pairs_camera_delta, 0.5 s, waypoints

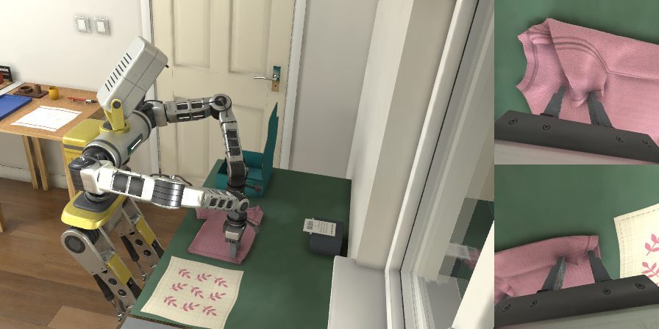R -42 305 1654, -5 86 51, -27 47 -84, 42. L -48 201 1830, -5 86 51, -28 48 -83, 42. Base. Camera 1124, 5 -86 -51

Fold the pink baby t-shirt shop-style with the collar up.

R: position x=-12 y=-45 z=-23 rotation rx=+0.0 ry=+0.0 rz=+0.0 | L: position x=-10 y=-46 z=-23 | base forward=+0 left=+0 turn_left=+0.0
